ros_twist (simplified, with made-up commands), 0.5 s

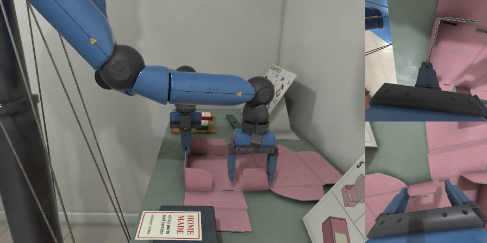R 598 -118 53, -2 0 -100, -100 -2 2, 91. L 421 8 66, 1 -17 -98, 100 2 1, 3. Base. Camera 458 -738 401, -6 95 -31, 100 6 -1

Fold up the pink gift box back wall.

right_twist: {linear: {x: -0.082, y: -0.001, z: 0.062}, angular: {x: 0.00, y: 0.00, z: 0.00}}
right_gripper: {position: 0.090}
left_twist: {linear: {x: 0.000, y: 0.000, z: 0.000}, angular: {x: 0.00, y: 0.00, z: 0.00}}
left_gripper: {position: 0.000}
cmd_vel: {linear: {x: 0.001, y: 0.000}, angular: {z: 0.001}}
